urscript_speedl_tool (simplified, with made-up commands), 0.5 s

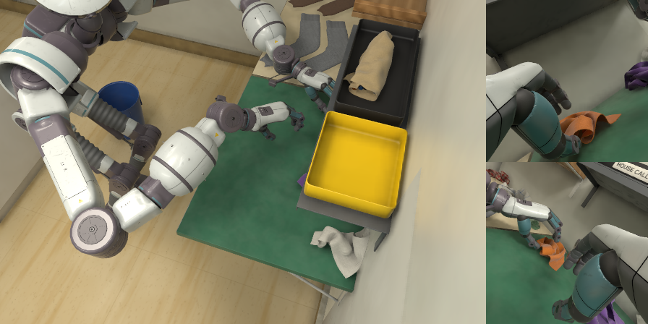R 115 1012 812, 36 92 12, 87 -38 30, 60, tips 21 18 153, 30 99 155, 6 98 155. L 301 1066 949, 55 67 -50, -49 75 45, 50, tips 22 -23 153, 30 -94 155, 6 -94 155. Base. Camera 1918, -1 83 56, 100 1 0

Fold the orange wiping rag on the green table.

right: speedl(in_tool([0.000, 0.000, 0.000, 0.00, 0.00, 0.00]), a=5)
right: rq_move(126)
right: set_thumb([0.000, 0.000, 0.000])
right: set_index([0.000, 0.000, 0.000])
right: set_middle([0.000, 0.000, 0.000])
left: speedl(in_tool([-0.002, -0.011, 0.011, 0.00, 0.00, 0.00]), a=5)
left: rq_move(146)
left: set_thumb([0.000, 0.000, 0.000])
left: set_index([0.000, 0.000, 0.000])
left: set_middle([0.000, 0.000, 0.000])
set_base([0.000, 0.000, 0.000])
